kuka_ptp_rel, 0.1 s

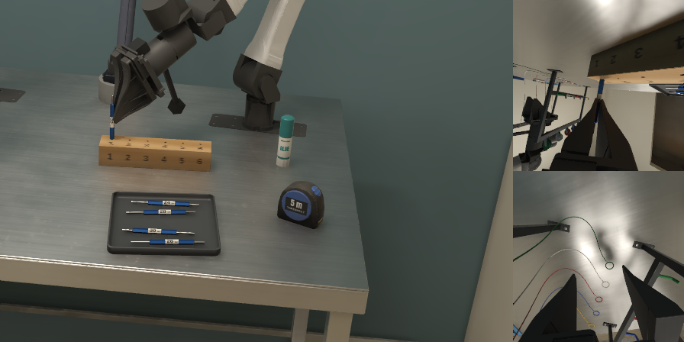R joints 1 7 97 79 92 3, 308 -299 977, -5 -3 -100, 4 100 -3, 75. L joints 46 -23 150 -6 91 1, 294 60 932, 60 -60 -52, 71 71 0, 7. Camera 1689 395 1531, -90 -5 -43, -10 99 9

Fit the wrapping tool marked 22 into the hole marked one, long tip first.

L: GRIP(46.7)
